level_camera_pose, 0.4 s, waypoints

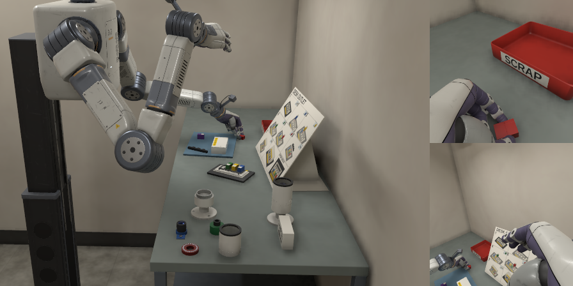R -29 208 1363, -19 63 75, 84 -28 45, 96, tips 15 -12 123, 21 106 124, 4 106 125, -13 107 122, -28 104 102. L 126 686 1979, 44 87 -22, -42 -1 -91, 6, tips 16 -32 124, 16 -62 125, 7 -44 65, -10 -41 57, -22 -41 52. Base. Camera 700, 1 34 94, 100 -2 0
R493552591481563575584472545096t500500500i500500500m500500500r500500500l500500500 L532671745544587478458499409006t500500500i500500500m500500500r500500500l500500500 B500500500

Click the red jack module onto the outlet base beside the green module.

L528662743546587483466499406000t501485496i501515495m500499498r499498498l500500499
